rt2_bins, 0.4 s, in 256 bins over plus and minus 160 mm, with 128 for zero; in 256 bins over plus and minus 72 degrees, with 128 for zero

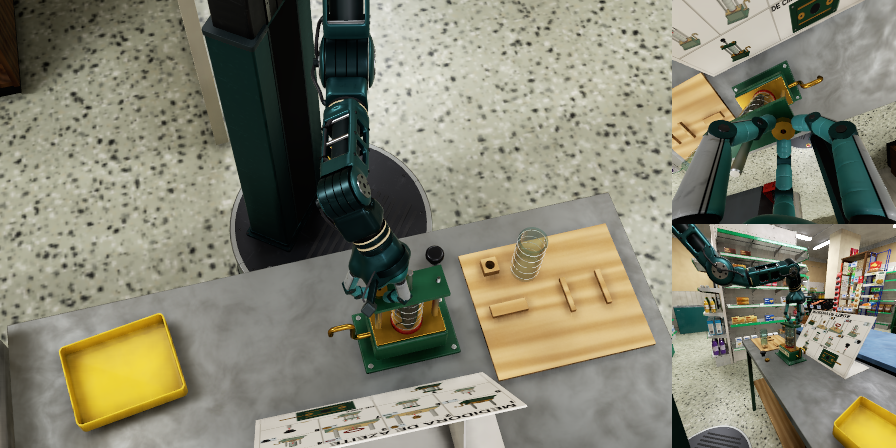R 331 -439 229, -1 0 -100, -96 28 1, 21, tips 0 -19 151, 16 10 151, -16 9 151. Base. Camera 599 -1050 1668, -23 42 -88, 90 42 -4

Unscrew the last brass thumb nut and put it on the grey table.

0 128 128 128 128 127 182 244 128 128 128 127 127 128 129 128 128 128 128 128
